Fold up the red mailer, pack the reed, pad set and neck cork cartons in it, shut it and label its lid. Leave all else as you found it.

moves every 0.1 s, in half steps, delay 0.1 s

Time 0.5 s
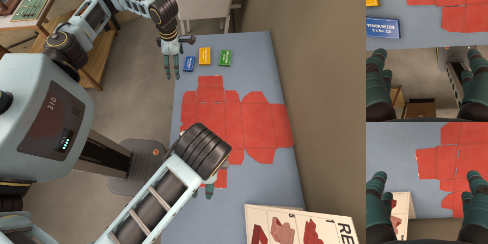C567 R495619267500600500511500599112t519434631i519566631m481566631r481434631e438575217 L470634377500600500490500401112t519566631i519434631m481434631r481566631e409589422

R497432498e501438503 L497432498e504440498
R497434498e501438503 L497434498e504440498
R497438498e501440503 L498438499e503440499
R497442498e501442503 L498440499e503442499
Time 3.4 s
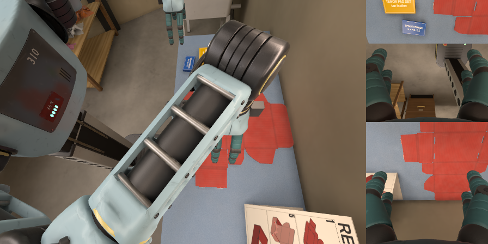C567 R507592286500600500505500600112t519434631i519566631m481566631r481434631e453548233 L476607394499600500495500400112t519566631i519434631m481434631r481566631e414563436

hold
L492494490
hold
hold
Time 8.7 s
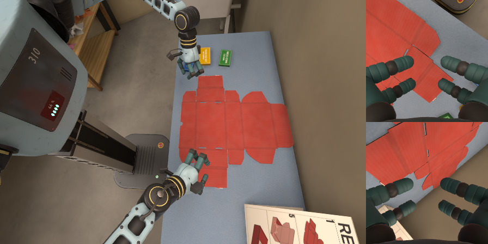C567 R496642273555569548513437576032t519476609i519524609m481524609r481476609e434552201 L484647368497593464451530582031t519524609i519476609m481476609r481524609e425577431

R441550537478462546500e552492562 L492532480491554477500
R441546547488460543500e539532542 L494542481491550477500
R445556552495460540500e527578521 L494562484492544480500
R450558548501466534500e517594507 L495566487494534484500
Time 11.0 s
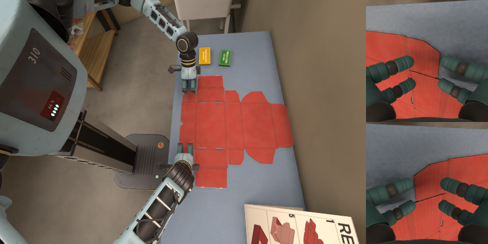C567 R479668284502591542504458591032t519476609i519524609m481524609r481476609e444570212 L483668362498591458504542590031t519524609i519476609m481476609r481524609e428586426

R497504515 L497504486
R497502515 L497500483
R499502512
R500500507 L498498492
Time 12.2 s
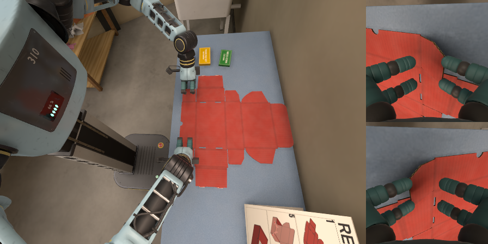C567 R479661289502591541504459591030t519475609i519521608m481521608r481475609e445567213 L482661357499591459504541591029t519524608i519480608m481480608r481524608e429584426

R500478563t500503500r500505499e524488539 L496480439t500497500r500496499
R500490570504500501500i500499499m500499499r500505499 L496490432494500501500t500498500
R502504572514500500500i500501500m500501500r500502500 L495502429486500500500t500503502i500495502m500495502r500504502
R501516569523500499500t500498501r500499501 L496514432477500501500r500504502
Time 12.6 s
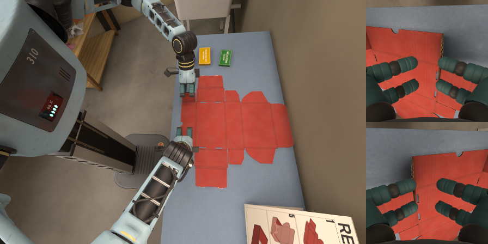C567 R480655298502591542504458591022t519481607i519519607m481519607r481480607e449564218 L482656348498591459504541591023t519520607i519481607m481481607r481520607e432585424

R500528560526500498500t500496501i500502501m500502501 L497526437476500500500t500507503r500505503
R500534553523500499500t500495502i500502501m500502501r500496502 L497536444478500500500t500507503r500505503
R498528538t500494502i500504502m500504502r500495502 L497532462486500500500t500508503r500506503
R499506516r500495502 L497508483t500501500r500503501e503502495
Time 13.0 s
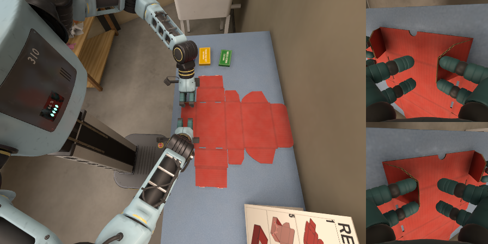C567 R480658307502587550504450586024t519480607i519520607m481520607r481481607e450571222 L482658339498587450504550587030t519522609i519477609m481477609r481522608e434590420

R496468478499500497500 L497470522501500498500r500501500
R502438443494500498500r500499501e483448457 L506436555508500498500r500499500
R529432418488500499500e478452451 L533430576513500499500t500499500r500499499
R560446413486500500500e484470467 L567446580514500500500
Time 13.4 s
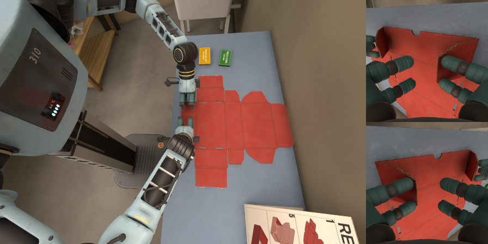C567 R480656308503585553503447585032t519476609i519523609m481523609r481476609e449570220 L482656339498585448504552585033t519525609i519476609m481476609r481525610e433588422

R590472414484500501500e493496488 L598470577514500500500
R610492420486500500500e503508507 L615492569513500499500
R618510430488500497500e514522526 L625508559511500495500
R620524442491500489500e517534536 L625524547508500488500
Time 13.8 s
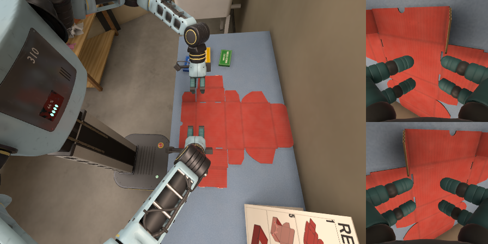C567 R493650294502589546503454589032t519476609i519524609m481524609r481476609e447567216 L495650351498589454504546589032t519524609i519476609m481476609r481524609e436584421

R619538453494502481500e522544549 L624536534506498480500
R621548464495502475500 L623548526504498473500
R621556472498502472500 L625554520503498471500
R616558475498500472500 L618558515500498471500
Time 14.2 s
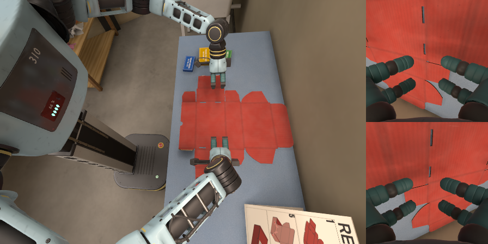C567 R513655285509590543500457590032t519476609i519524609m481524609r481476609e450573222 L516655358505590457508543590032t519524609i519476609m481476609r481524609e445587411

R583544482499502477500 L584544509501498477500
hold
L513508502
hold
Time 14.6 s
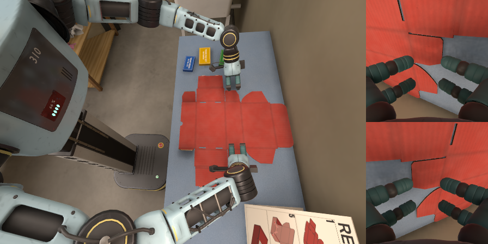C567 R528663282519589542495458591032t519476609i519524609m481524609r481476609e452582233 L532663360516589456512542590032t519524610i519476609m481476609r481524609e451591399

L496498499501500498500
hold
R499508502 L497508498
R498524503 L495524497
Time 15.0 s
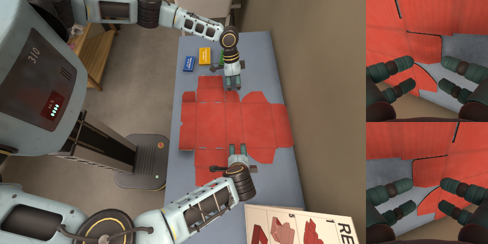C567 R529663282521588542495458591032t519476609i519524609m481524609r481476609e452582233 L532663360517589457513541590032t519524610i519476609m481476609r481524609e451591399

R494532505 L492532494
R488532507 L487532491
R485520511 L482520488
R479510513 L477510487
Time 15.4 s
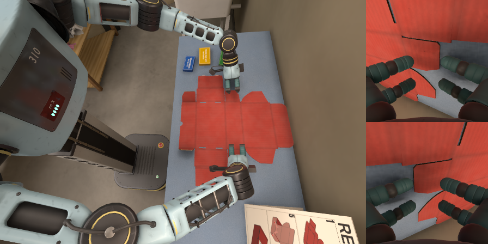C567 R528667282521588542495458591032t519476609i519524609m481524609r481476609e452585235 L532667359517589457513541590032t519524610i519476609m481476609r481524609e451593397

R471504507499500502500 L471504482501500503500
R459502489500500507500t500500501e496486471 L460502473500500507500
R449504475499500512500t500499501 L452502464501500513500
R444504464500500514500 L445504460500500514500
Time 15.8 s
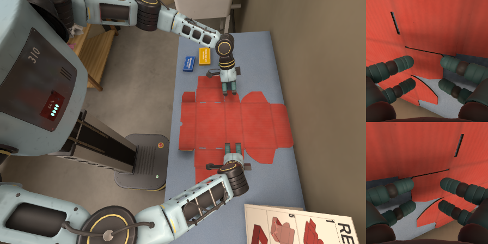C567 R526668284521589541495459591031t519477608i519524609m481524609r481476609e451584233 L529669357517589457513541590031t519524609i519476609m481476609r481524609e449594400

R442504460501500516500 L443504456500500514500
R441504459501500516500t500499502 L442504458500500514500e496498509
R441504459501500516500t500498502 L440504457499500516500
R439504461501500516500 L442504458499500516500
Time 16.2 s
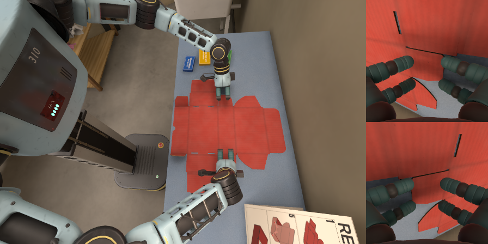C567 R516669278513590541499458591030t519477608i519524609m481524609r481476609e449582225 L519669351509590458509541591032t519524609i519476609m481476609r481524609e447594403

R439504461501500516500 L442504458499500516500t500499500
R441504459501500516500t500498502 L442504458499500516500
R450504466501500513500 L450504463501502513500
R466502479t500498502 L466502475r500500501
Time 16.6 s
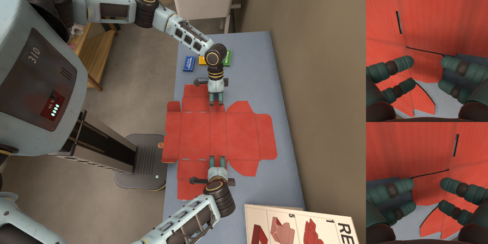C567 R507669272506591542503458591031t519477609i519524609m481524609r481476609e446580217 L511669345502591458506542591032t519524609i519476609m481476609r481524608e447593404

R482502490t500497502 L483502486499500504500t500499501
Lr500501502
hold
Lr500502502
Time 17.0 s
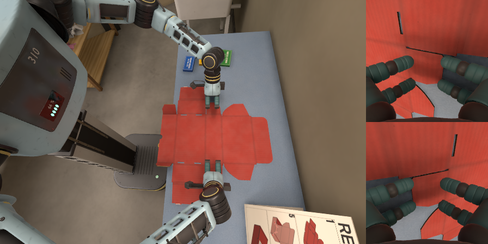C567 R503669269503591542504458591031t519476609i519524609m481524609r481476609e444580214 L507669342498591459505541591032t519524609i519476609m481476609r481523608e446594404

hold
R501502496 L501502503
R506502492 L504502508r500503503
R506502495 L504502505r500504503
R505502503500498500500 L504502498t500501500
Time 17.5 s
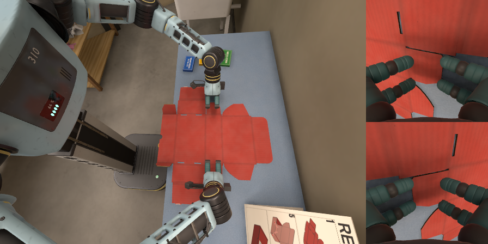C567 R504669269502591542504458591031t519476609i519524609m481524609r481476609e444580215 L507669343498591458504542591031t519523609i519476609m481476609r481522608e446594404

R503502509 L501500491r500502501
R501502513t500497501e508500513 L501500488
Re506498509 L500500490
R499500509 L498500492r500501500
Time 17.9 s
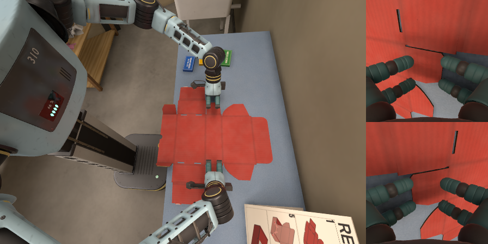C567 R504669269502591542504458591032t519476609i519524609m481524609r481476609e445580216 L507670342498591458504542591032t519524609i519476609m481476609r481524610e447594403

R499492509 L498490492
R498480513t500499501 L498478489
R499464519 L498462482t500498499r500499500
R497450525 L496450473
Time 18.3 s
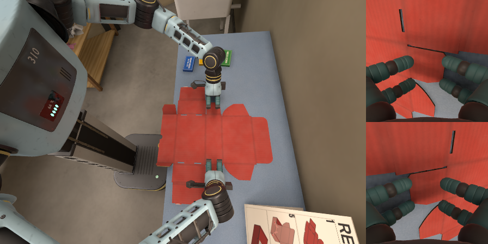C567 R504669270502591541504459591033t519474610i519524609m481524609r481474610e445579216 L507669342498591459504541591033t519526610i519476609m481476609r481526610e447593404

R497446537t500501499r500504498 L494446462
R496450548t500502498 L495450451t500497498r500498499
R497462561t500502498r500505497e519480522 L494462438t500497498r500498499
R499474572504500501500t500502499 L494474431e522494471
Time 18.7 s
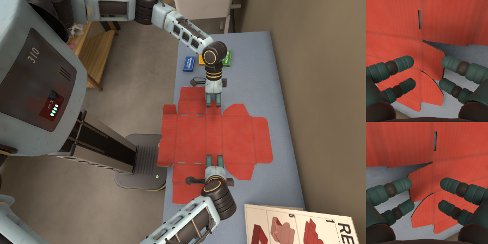C567 R505661272503591541504459591033t519474610i519524609m481524609r481474610e445574215 L507661340499591459504541591033t519525609i519476609m481476609r481525609e448590405

R499488579512500501500r500503499 L494488423489500502500e518504466
R500504582519500501500r500502500 L495504422482500502500t500499501e511516466
R497522578524500500500t500498502 L494522423474500502500r500501502e504530466
R498534567524500500500t500496503r500499502 L495534433476498500500t500502502r500503503
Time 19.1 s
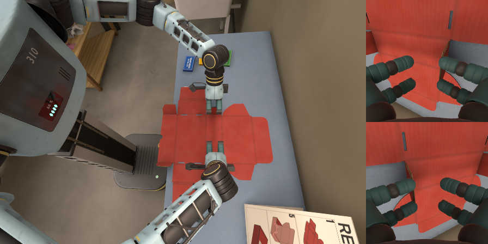C567 R505655284502590544504456590028t519480607i519524609m481524609r481479607e448573219 L507655327498590456504544590028t519521607i519476609m481476609r481521607e451590400

R496532545518500498500t500494503r500497502 L494532455483498500500t500504502
R498512521t500495502r500497502 L497510479t500504502
R494472484501500498500 L496472517498500499500r500502501
R489444449494500498500r500498501 L494442552506500499500t500501500
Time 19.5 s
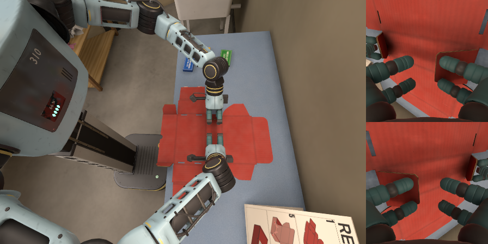C567 R506659293502585553504447584032t519475610i519524609m481524609r481478608e449579222 L507660319497585447503553585031t519523609i519476609m481476609r481523610e451594396

R477438421488500499500 L481438581511500498500r500501500
R461454405486500500500t500501499e466448433 L468454597516500499500
R444480398484500501500t500502499 L452480605516502501500r500500499
R433502396484500501500 L443500609514502500500
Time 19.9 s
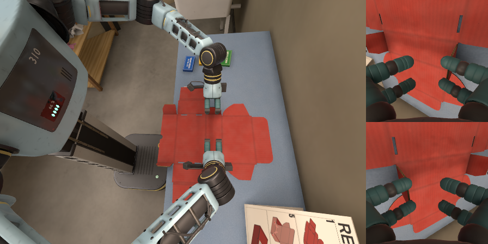C567 R504652285503586550503450586033t519474610i519524609m481524609r481476609e445572213 L505652327498586450504550586032t519524609i519476609m481476609r481525610e448589406

R430520397 L440520609512500501500
R433532396492500502500 L440532609509500501500
R435542397 L444542607
R436548398e441506452 L445548605
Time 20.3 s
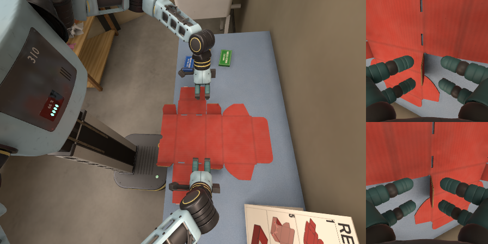C567 R492653266503590543504456590031t519476609i519524609m481524609r481476609e435569202 L496653347499590457504543590032t519524609i519476609m481476609r481524609e439586418

R438552399 L445552605e440484549
R442550404 L448550600
R457536432 L463536572
R476520461 L478520539
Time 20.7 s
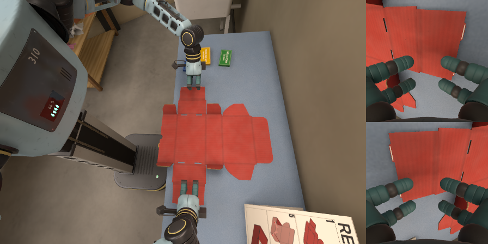C567 R482661249502590543504457590031t519476609i519524609m481524609r481476609e425570194 L487661364498591458504542591032t519524609i519476609m481476609r481524609e428584427

L493506514
hold
hold
hold
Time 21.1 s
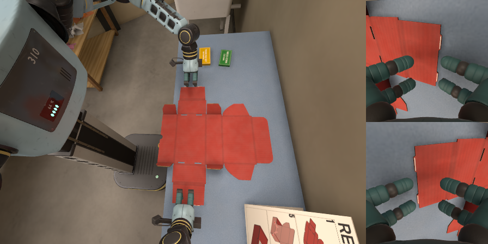C567 R480664245502590543504457590031t519476609i519524609m481524609r481476609e422571192 L485664369498591458504542591032t519524609i519476609m481476609r481524609e426583428

hold
hold
R497498501 L496500499
hold
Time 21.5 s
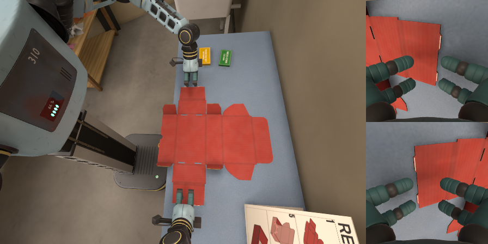C567 R480664245502591542504458590031t519476609i519524609m481524609r481476609e422570192 L485664369498591458504542591032t519524609i519476609m481476609r481524609e426583428

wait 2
R498510506 L499510497
R499522509 L500522493
R498532513 L502532489
R500532514 L502532489
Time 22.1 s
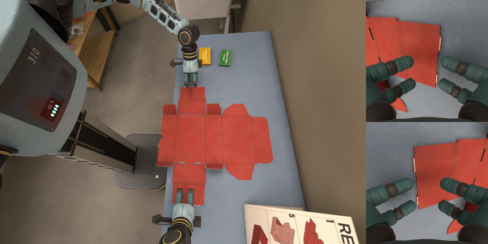C567 R479665245502591542504458590031t519476609i519524609m481524609r481476609e423571193 L485665369498591458504542591032t519524609i519476609m481476609r481524609e426584428

R499524516 L500522486499500497500
R500512517 L499512484
R498504518 L497504483
R498502518 L497500483500500500500
